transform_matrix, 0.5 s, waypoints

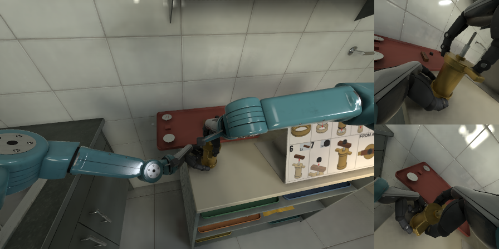R 476 -148 102, 1 0 -100, 100 -3 1, 57, tips 11 10 124, 24 81 125, 8 84 125. L 477 -144 12, -24 -87 -42, -96 27 0, 33, tips 14 -14 124, 15 -82 125, 6 -44 63. Base. Head -10 40. Camera 182 -14 457, 75 -13 -64, -17 -98 0
right matrix: 0.026 1.000 0.014 0.476 1.000 -0.026 0.004 -0.148 0.004 0.013 -1.000 0.102; gripper: 0.057; thumb: 0.011 0.010 0.124; index: 0.024 0.081 0.125; middle: 0.008 0.084 0.125
left matrix: -0.109 -0.963 -0.244 0.477 -0.407 0.268 -0.874 -0.144 0.907 0.004 -0.421 0.012; gripper: 0.033; thumb: 0.014 -0.014 0.124; index: 0.015 -0.082 0.125; middle: 0.006 -0.044 0.063
base: 0.000 0.000 0.000
head: -0.175 0.699

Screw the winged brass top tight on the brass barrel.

right matrix: 0.137 0.991 0.002 0.475 0.991 -0.137 0.005 -0.150 0.006 0.001 -1.000 0.097; gripper: 0.043; thumb: 0.025 0.044 0.117; index: 0.022 0.065 0.123; middle: 0.006 0.068 0.122
left matrix: -0.110 -0.966 -0.234 0.476 -0.410 0.259 -0.875 -0.145 0.905 0.000 -0.425 0.011; gripper: 0.019; thumb: 0.018 -0.046 0.117; index: 0.018 -0.048 0.117
base: 0.000 -0.001 0.000
head: -0.167 0.701
